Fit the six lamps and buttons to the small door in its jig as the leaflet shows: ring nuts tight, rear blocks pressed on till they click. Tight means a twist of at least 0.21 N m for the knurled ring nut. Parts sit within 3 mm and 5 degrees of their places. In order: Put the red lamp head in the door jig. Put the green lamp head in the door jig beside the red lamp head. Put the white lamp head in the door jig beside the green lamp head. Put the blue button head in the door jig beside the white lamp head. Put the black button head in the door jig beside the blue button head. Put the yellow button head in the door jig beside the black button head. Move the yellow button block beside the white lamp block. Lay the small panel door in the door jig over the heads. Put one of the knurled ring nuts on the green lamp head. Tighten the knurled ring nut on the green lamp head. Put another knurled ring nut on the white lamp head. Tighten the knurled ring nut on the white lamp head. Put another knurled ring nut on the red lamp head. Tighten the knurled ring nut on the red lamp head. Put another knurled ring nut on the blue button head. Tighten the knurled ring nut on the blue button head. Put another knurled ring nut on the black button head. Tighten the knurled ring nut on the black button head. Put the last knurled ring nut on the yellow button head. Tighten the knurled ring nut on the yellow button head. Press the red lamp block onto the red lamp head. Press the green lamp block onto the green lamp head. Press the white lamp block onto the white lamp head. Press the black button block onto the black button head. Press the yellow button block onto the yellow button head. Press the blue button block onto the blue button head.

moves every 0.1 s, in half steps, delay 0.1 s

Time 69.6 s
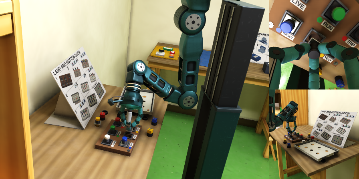C525 R508654493500600500514500599015t500484652i514508652m487508652e569627516

hold
hold
hold
R500508500
R499516501501500501500
R500518500i482488488m517489489
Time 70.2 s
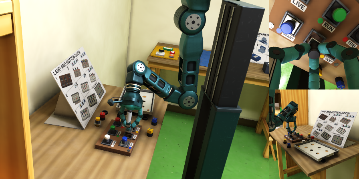C525 R507655493500600500514500599015t500484652i514508652m487508652e569627516

R500518500i482488488
R500516500i482488489
R500516500t500514493i483488489
R500514500i483488489
R500512500i483488489m517489490
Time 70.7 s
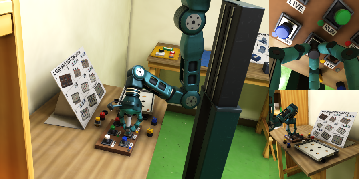C525 R507660493500600500514500599015t500484652i514508652m487508652e571626517

R500508500i483488489m517489490
R500506500i483488489m517489490
Ri483488489m517489490
Ri483488489m517489490
Ri483488489m517489490
